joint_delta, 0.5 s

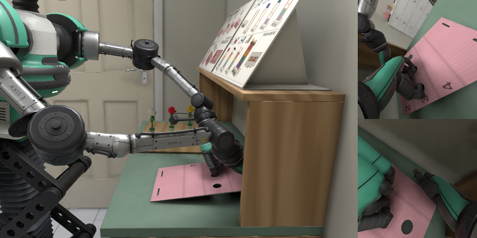R joints 51 19 -41 61 47 -52 11, 656 -110 770, -6 24 -97, 97 23 0, 0, tips 64 96 80, 23 81 105, 4 84 111, -13 78 106, -31 68 91. L joints 92 16 -116 66 126 -28 -69, 585 -32 788, 28 0 -96, 1 100 0, 22, tips 17 -21 107, 17 -71 108, 7 -44 68, -10 -42 60, -21 -40 55. Torso joints 246. Base. Camera 504 -777 1136, -4 97 -24, 100 4 1

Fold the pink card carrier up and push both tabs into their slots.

R499435493323543591399500t500500500i500500500m500500500r500500500l500500500 L374447548358523477394497t500498499i500503499m500500500r500500499l500500500 T550 B500500500
